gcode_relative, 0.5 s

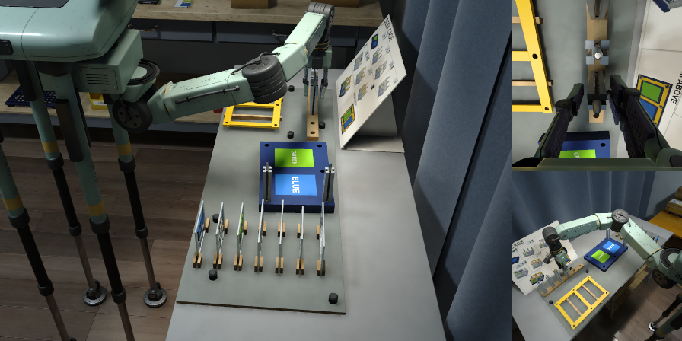R 702 291 933, 0 0 -100, 100 1 0, 38. Base. Camera 636 -1171 1767, -6 78 -62, 100 8 0

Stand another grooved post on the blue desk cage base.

G91 G1 X0.0 Y0.7 Z-1.9 A0.0 B0.0 C0.0 S11.5
